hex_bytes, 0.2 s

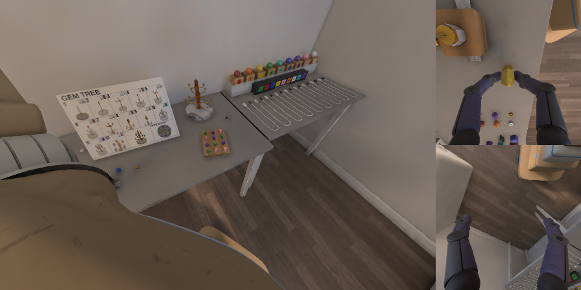R 488 283 -6, 0 100 0, -85 0 53, 126, tips 0 -74 146, 0 74 147. L -491 534 153, 0 100 0, 49 0 -87, 16, tips 0 15 145, 0 -17 146. Base. Head 32 50. Camera 586, 0 77 64, 100 0 0

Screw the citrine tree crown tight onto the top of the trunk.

80080080080080080000080080080080080080074B7B364A7FE7FC85AFDC800800800800800800800800800800800
